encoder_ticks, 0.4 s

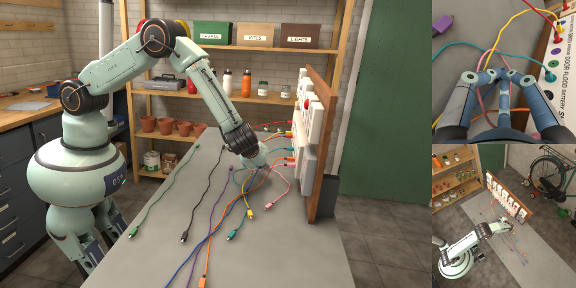R joints 11 46 89 68 59 -76, 587 83 48, 21 75 -62, 90 9 42, 2, tips 0 -13 146, 1 0 145, -11 7 146. Torso joints 291. Base. Camera 621 -855 477, -19 91 -36, 98 22 3
2171,2574,3062,2823,2718,1181,2,0,-13,146,1,0,145,-11,7,146,291,0,0,2048

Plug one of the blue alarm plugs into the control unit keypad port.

2116,2436,3168,2859,2602,1255,0,0,-6,142,-8,-5,139,-1,0,141,291,0,0,2048
